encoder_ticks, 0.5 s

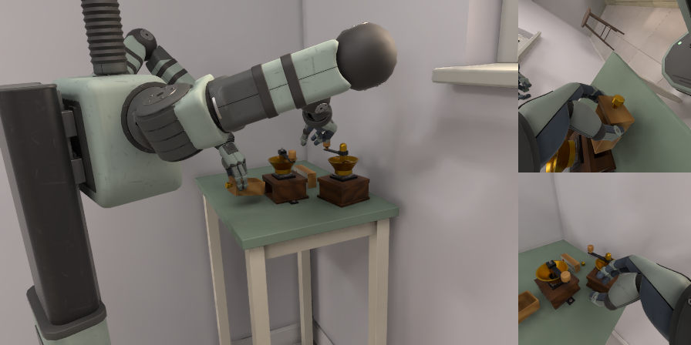R joints 115 50 69 122 36 16 -5, 504 -64 204, 2 64 -76, 100 -4 -1, 25, tips 13 21 104, 20 58 105, 5 58 105, -8 34 55. L joints 131 37 19 120 1 -19 -116, 407 142 70, 17 -2 -99, 15 99 1, 51, tips 12 -8 105, 20 -72 105, 5 -72 105, -8 -36 47. Torso joints 759. Base. Camera -209 -808 429, 57 77 -28, 79 -61 -7
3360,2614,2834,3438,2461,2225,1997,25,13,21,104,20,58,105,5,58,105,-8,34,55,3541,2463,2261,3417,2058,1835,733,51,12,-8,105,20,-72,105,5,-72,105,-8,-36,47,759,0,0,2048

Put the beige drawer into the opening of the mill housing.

3360,2615,2834,3439,2461,2225,1997,25,13,21,104,20,58,105,5,57,105,-8,33,55,3507,2451,2266,3395,2046,1842,725,36,13,-27,102,19,-64,105,5,-62,103,-8,-35,47,759,0,0,2048
